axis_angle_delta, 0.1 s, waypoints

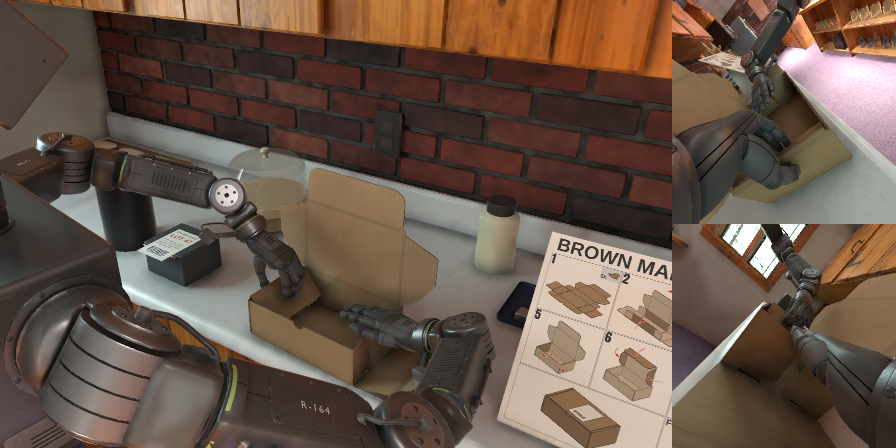R 547 -113 917, -5 47 -88, 3 88 47, 23, tips 39 89 62, 23 121 81, 4 129 86, -15 122 82, -34 103 72. L 518 97 964, 1 -10 -100, -19 98 -10, 26, tips 14 -21 103, 18 -59 104, 3 -62 104, -10 -66 102, -23 -67 92. Base. Camera -91 -614 1589, 65 60 -46, 68 -74 0

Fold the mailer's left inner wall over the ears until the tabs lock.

right position: -0.2 -0.1 -1.2; rotation: -0.41 0.87 0.26 0.9; gripper: 2.6; thumb: 0.7 -0.3 0.2; index: 0.0 -0.1 0.0; middle: 0.0 -0.1 0.1; ring: 0.0 0.0 0.0; little: -0.1 -0.1 0.0
left position: 0.4 0.3 -1.8; rotation: 0.27 0.62 -0.73 4.2; gripper: 0.1; thumb: 0.0 -1.3 -0.2; index: 0.0 0.7 -0.1; middle: 0.0 0.5 -0.1; ring: 0.0 0.9 0.0; little: 0.0 0.9 0.0
base: 0.0 0.0 0.0
